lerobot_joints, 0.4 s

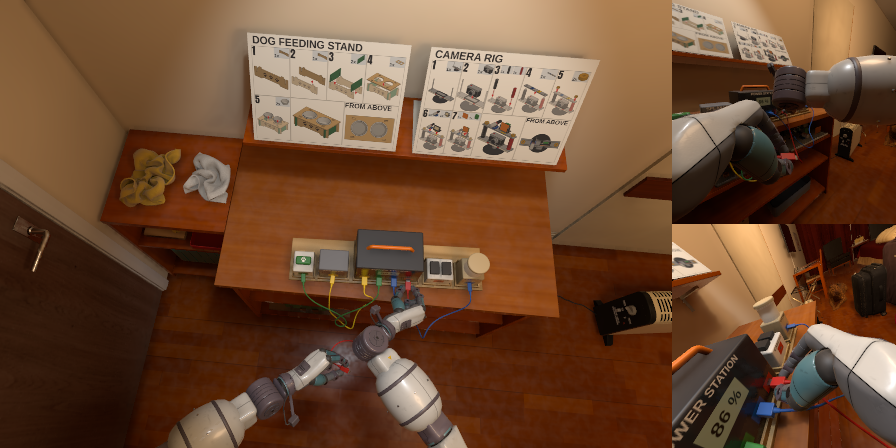R joints 102 -7 -73 55 -3 -88 155, 1011 172 809, 80 20 -56, 24 -97 -1, 3, tips 22 41 153, 24 73 155, 9 56 79. L joints 88 80 -73 115 96 -4 15, 711 291 804, 26 -64 -73, -91 10 -41, 0, tips 21 -44 153, 24 -73 154, 9 -55 79. Torso joints 291. Base. Camera 618 284 2181, 36 13 -93, 35 -94 1
{"right_j1.pos": 102.3, "right_j2.pos": -6.7, "right_j3.pos": -73.0, "right_j4.pos": 55.4, "right_j5.pos": -2.9, "right_j6.pos": -87.6, "right_j7.pos": 154.6, "right_grip.pos": 2, "right_thumb_x.pos": 21.9, "right_thumb_y.pos": 41.3, "right_thumb_z.pos": 152.5, "right_index_x.pos": 24.3, "right_index_y.pos": 73.1, "right_index_z.pos": 154.9, "right_middle_x.pos": 8.8, "right_middle_y.pos": 55.6, "right_middle_z.pos": 79.0, "left_j1.pos": 87.8, "left_j2.pos": 80.5, "left_j3.pos": -73.1, "left_j4.pos": 115.0, "left_j5.pos": 95.5, "left_j6.pos": -4.1, "left_j7.pos": 15.3, "left_grip.pos": 0, "left_thumb_x.pos": 21.2, "left_thumb_y.pos": -43.7, "left_thumb_z.pos": 152.8, "left_index_x.pos": 24.1, "left_index_y.pos": -72.9, "left_index_z.pos": 154.1, "left_middle_x.pos": 9.0, "left_middle_y.pos": -55.3, "left_middle_z.pos": 78.7, "t1.pos": 291.1, "forward.pos": 0.0, "left.pos": 0.0, "turn_left.pos": 0.0}

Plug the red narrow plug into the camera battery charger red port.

{"right_j1.pos": 104.1, "right_j2.pos": -6.8, "right_j3.pos": -75.6, "right_j4.pos": 54.0, "right_j5.pos": 0.0, "right_j6.pos": -86.9, "right_j7.pos": 155.9, "right_grip.pos": 0, "right_thumb_x.pos": 25.5, "right_thumb_y.pos": 64.2, "right_thumb_z.pos": 144.6, "right_index_x.pos": 28.0, "right_index_y.pos": 48.1, "right_index_z.pos": 144.8, "right_middle_x.pos": 8.6, "right_middle_y.pos": 54.8, "right_middle_z.pos": 79.6, "left_j1.pos": 87.8, "left_j2.pos": 80.4, "left_j3.pos": -73.1, "left_j4.pos": 115.0, "left_j5.pos": 95.5, "left_j6.pos": -4.2, "left_j7.pos": 15.4, "left_grip.pos": 0, "left_thumb_x.pos": 22.7, "left_thumb_y.pos": -53.6, "left_thumb_z.pos": 149.9, "left_index_x.pos": 25.8, "left_index_y.pos": -63.4, "left_index_z.pos": 150.8, "left_middle_x.pos": 9.0, "left_middle_y.pos": -55.4, "left_middle_z.pos": 78.8, "t1.pos": 290.5, "forward.pos": 0.1, "left.pos": 0.1, "turn_left.pos": 0.0}
